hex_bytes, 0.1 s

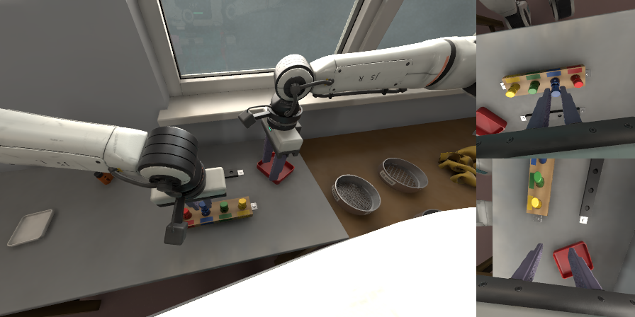R 95 379 288, 0 100 0, -19 0 98, 56. L -95 405 184, -4 98 20, -98 0 -18, 21. Base. Camera 492, 0 76 65, 100 0 0

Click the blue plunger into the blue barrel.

8008008008008008008F580780D832800800800EC3800800800
